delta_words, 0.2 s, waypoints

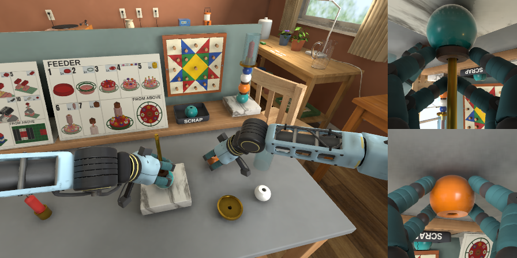R 74 479 441, -34 84 42, -78 0 -62, 33, tips 19 -25 130, 19 25 130, -19 25 131, -19 -25 130. L -86 401 337, 36 71 61, -86 0 51, 35, tips 18 25 131, 19 -25 131, -19 -8 126, -19 8 126. Base. Head -11 38. Camera 504, 0 62 79, 100 0 0

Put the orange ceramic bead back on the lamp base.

R left 2 up 26 near 1 tipaway 0 close 15t500512496i500479493m500479492r500521492 L left 15 up 11 near 22 tipaway 0 open 16t500508500i500491500m500482504r500518504
